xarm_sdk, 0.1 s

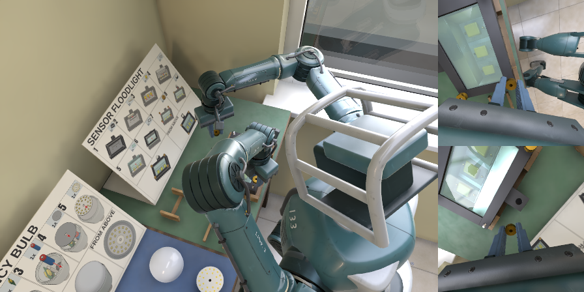R 475 -170 867, 0 0 -100, 54 84 0, 21. L 281 -87 861, 0 0 -100, -96 29 0, 21. Base. Camera 77 351 1721, 34 -46 -82, -84 -54 -5
right.set_servo_cartesian([475.0, -170.2, 866.9, 179.8, -0.1, 147.2])
right.set_gripper_position(161)
left.set_servo_cartesian([281.0, -87.1, 861.1, 180.0, -0.1, -106.9])
left.set_gripper_position(159)
base.move(0.0, 0.0, 0.0)

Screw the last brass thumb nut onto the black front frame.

right.set_servo_cartesian([457.7, -199.6, 869.9, 179.8, -0.1, 174.2])
right.set_gripper_position(131)
left.set_servo_cartesian([280.9, -87.1, 861.3, 180.0, -0.1, -106.9])
left.set_gripper_position(133)
base.move(-0.1, 0.0, 0.0)
